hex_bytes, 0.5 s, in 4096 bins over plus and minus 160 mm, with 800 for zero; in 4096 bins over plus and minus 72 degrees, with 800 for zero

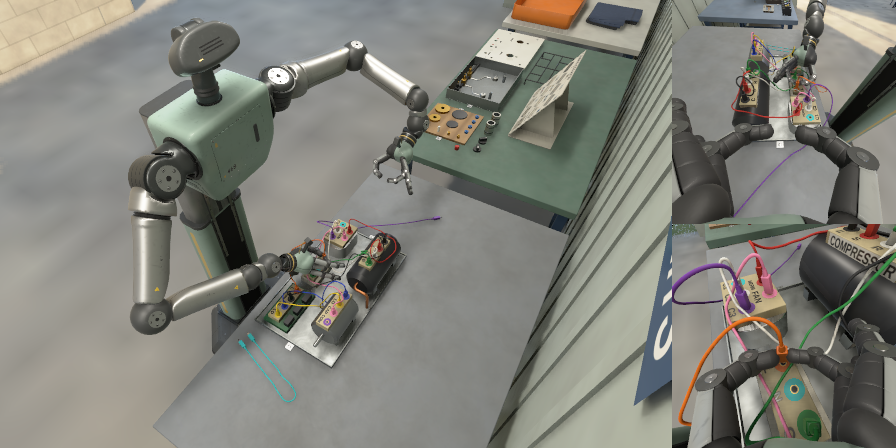R -79 1181 889, 70 50 51, 60 -2 -80, 6, tips 0 -14 128, 23 78 144, 0 10 131, -23 88 141. L 125 1002 1072, -53 49 -69, -79 2 62, 22, tips 0 21 129, 23 -102 129, 0 -19 130, -23 -98 133. Base. Camera 1247, -3 75 66, 100 4 0

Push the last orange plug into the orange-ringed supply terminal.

78F7FA83D800800800FFF8008387D98007FF80E8007A97B3800800800800800800800800800D47800800800800800800800800800800800800800800800
